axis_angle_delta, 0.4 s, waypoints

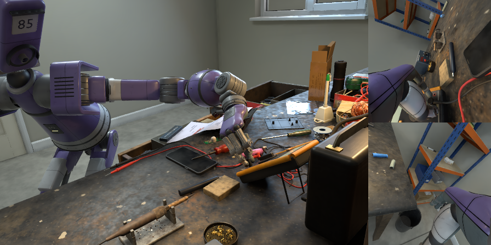R 521 16 104, 0 0 -100, 100 0 0, 96, tips 15 -12 123, 21 106 124, 4 106 125, -13 107 122. L 366 737 51, 40 47 -78, -89 38 -23, 11, tips 16 -28 124, 15 -65 125, 6 -44 74, -10 -40 66. Camera 1017 722 421, -91 -19 -37, -16 98 -9

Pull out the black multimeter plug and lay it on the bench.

right position: 0.0 0.0 0.0
left position: 0.0 0.0 -0.1; rotation: -0.35 0.04 0.94 0.4; gripper: 0.5; thumb: -0.1 -0.4 0.0; index: 0.1 0.5 0.0; middle: 0.0 0.0 0.0; ring: 0.0 0.0 -0.1
